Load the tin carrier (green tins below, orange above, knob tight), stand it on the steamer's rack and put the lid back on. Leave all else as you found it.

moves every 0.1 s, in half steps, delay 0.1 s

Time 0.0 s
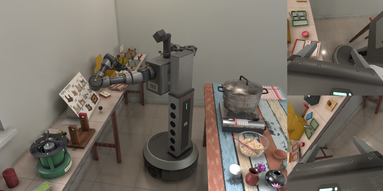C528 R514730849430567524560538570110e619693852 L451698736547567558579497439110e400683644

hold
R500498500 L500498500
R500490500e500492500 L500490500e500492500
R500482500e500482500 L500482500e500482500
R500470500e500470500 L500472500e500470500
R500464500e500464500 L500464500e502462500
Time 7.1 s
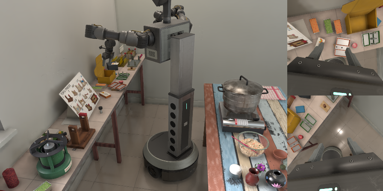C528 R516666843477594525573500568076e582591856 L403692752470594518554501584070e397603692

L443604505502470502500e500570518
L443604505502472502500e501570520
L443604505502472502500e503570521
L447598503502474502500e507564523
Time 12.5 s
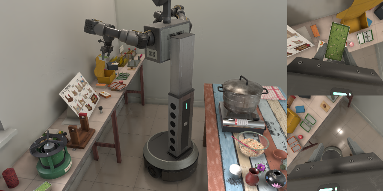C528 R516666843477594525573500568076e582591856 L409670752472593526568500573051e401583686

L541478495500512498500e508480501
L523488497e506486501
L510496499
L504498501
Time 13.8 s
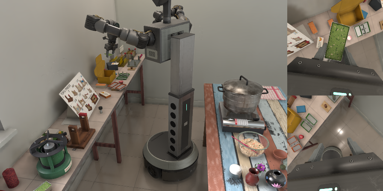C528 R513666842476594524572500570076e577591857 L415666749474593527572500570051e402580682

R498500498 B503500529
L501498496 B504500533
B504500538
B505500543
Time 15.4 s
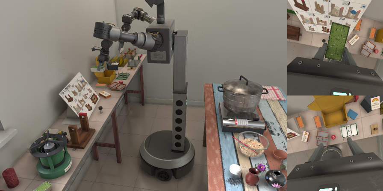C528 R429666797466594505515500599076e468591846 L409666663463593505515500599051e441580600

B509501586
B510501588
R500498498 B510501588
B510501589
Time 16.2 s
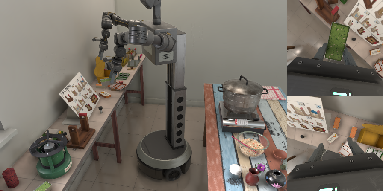C528 R393666729468594488464500593076e402591791 L442666603465593486464500593051e501580565

B510501589
B509501587
B509501585
B509501584
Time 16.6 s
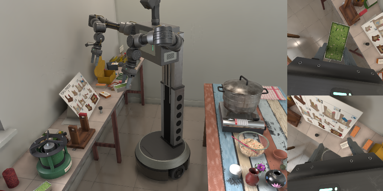C528 R389666691472594480441500581076e383591754 L469666582470593478441500581051e536580560

B509501583
B509501581
B508501577
B508501574
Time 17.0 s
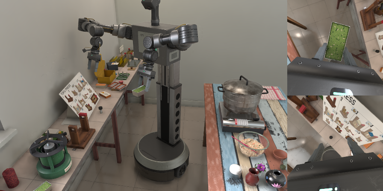C528 R395666656478594474424500565076e373591716 L498666569476593471424500565051e568580563

B508501572
B507501567
R499500504 B507501563
B507501561
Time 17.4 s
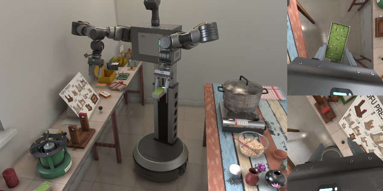C528 R406666628484594470412500548076e373591682 L525666563482593467412500548051e594580571

B506501557
L498498500 B505501552
B505501548
B505501543
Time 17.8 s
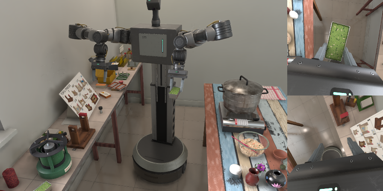C528 R419666608489594468406500533076e377591657 L546666563488593464406500533051e612580582

B504501539
B503501534
B503501529
B503501523
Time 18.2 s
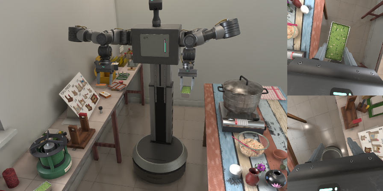C528 R429666595492594467403500522076e382591641 L561666564492593463403500522051e624580590

L498498502 B502501518
R496500503 L496498499 B501501513
R496500503 B500501508
B501501504
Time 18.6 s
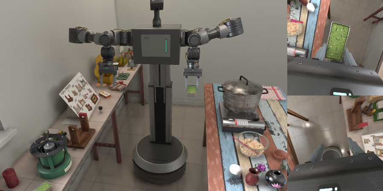C528 R434666590494594466402500518076e384592635 L567666565494593463402500518051e627580593

B505501500
B513501497
B521501493
B530500489
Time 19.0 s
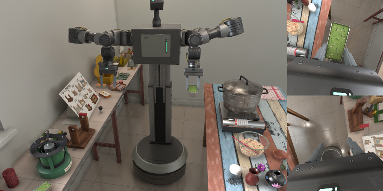C528 R434665587494594466401500516076e383592629 L568665564494592462401500517051e628580590

B537500484
B544499482
B551499481
B557499480
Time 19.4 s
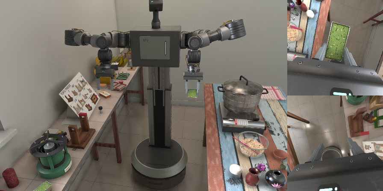C528 R429666572494594466402500519076e378592615 L562666546493593463402500519051e621580569

B561498481
B566498480
B570498481
B572498482
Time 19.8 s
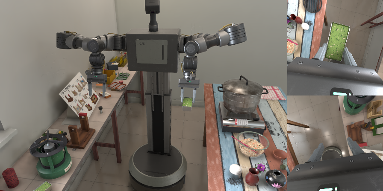C528 R419666551492594466403500523076e370592595 L551666519492593463403500523051e611580539

B574497481
B574497482
B574497485
B571498487
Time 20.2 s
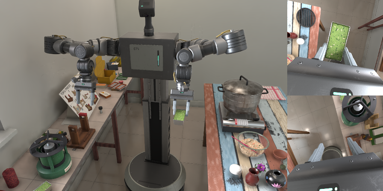C528 R406666526490594467404500528076e359592573 L535666487490593464404500528051e597580504

B569498488
R502498502 B566498489
B562498489
B556498491
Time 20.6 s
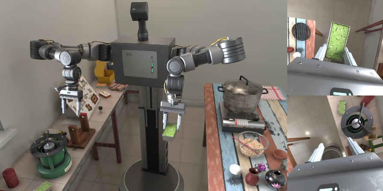C528 R393666503489594468405500532076e349592552 L521666459488593464405500532051e583580474

B549498492
L501496506 B543499494
B536499496
B529499497
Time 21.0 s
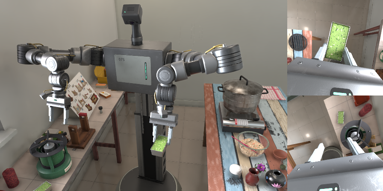C528 R384666486488594468406500534076e342592538 L510666439488593465406500534051e574580454

B520499497
B512499499
hold
hold
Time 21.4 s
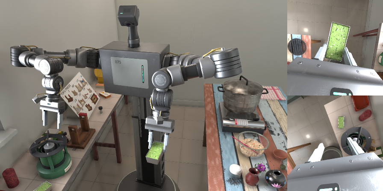C528 R380666480488594468406500535076e339592533 L507666432487593465406500535051e572580448

hold
hold
hold
hold
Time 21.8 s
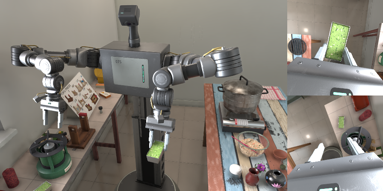C528 R381666481488594468406500535076e339592534 L507666433487593465406500535051e572580448

hold
hold
hold
hold
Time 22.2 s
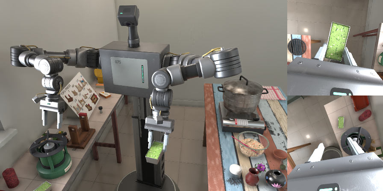C528 R381666481488594468406500535076e339592534 L507666432487593465406500535051e571580448

hold
R488510486502502500500e498496502 B500500500
R473520472502504498500e499492504
R456532452504506499500e500500498
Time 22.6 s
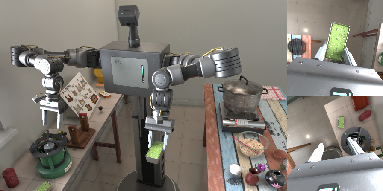C528 R379667479488594469407500536076e340591534 L507666432487593465406500535051e571580448

R443540438504508497500
R433552427506508497500
R429558424506510497500
R432570429506510497500
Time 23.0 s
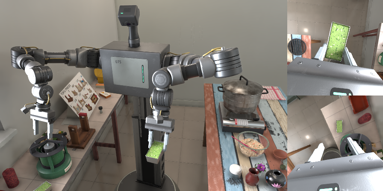C528 R368675467489596473409501541076e340597530 L507666432487593465406500535051e571580448

R442578436506510497500
R452592448506510497500
R463602459504510497500e524560457
R473614472504508499500e523564463
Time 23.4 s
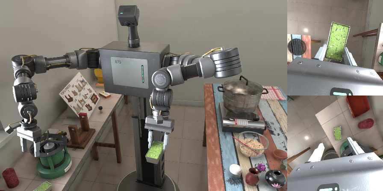C528 R357692455490597479412501547076e344607522 L507666432487593465406500535051e571580448

R482620482504508499500e525570465 Le500500500
R489620489504508499500e526576471
R491618491504508497500e530576472
R493602491504506497500
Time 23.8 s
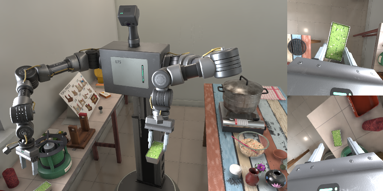C528 R353715451490598483414500552076e349621515 L507666432487593465406500535051e571580448

R495580493502506498500
R499552496
R498530500500502500500
R500512500
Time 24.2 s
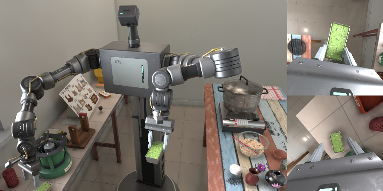C528 R352729450491598485416500555076e354630512 L507666432487593465406500535051e571580448

hold
hold
hold
R500518500
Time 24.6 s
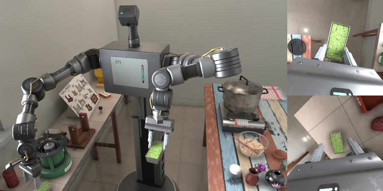C528 R352730450491598485416500555076e354630512 L507666432487593465406500535051e571580448

R500540500
R500564502
R500574500
R500572502
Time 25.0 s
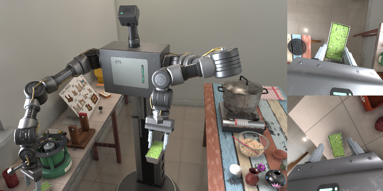C528 R352741450491599486416500555076e358638511 L507666432487593465406500535051e571580448

R500558502
R500538500
R502524500
R500510500
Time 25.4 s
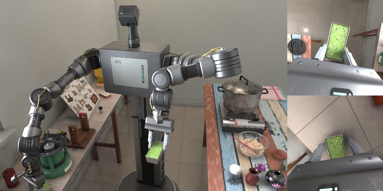C528 R352750450491599485416500555076e363645509 L507666432487593465406500535051e571580448

hold
hold
hold
R500498500500500500471
hold
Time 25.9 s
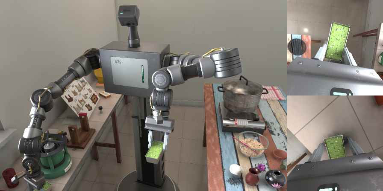C528 R352751450491599485416500555076e363645509 L507666432487593465406500535051e571580448

hold
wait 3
R500500502500500500495
hold
R500498500
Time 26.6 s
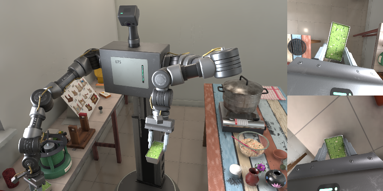C528 R352750450491599486416500555051e363645509 L507666432487593465406500535051e571580448

R500486500
R500468500
R500440500
R500416502
R500398502
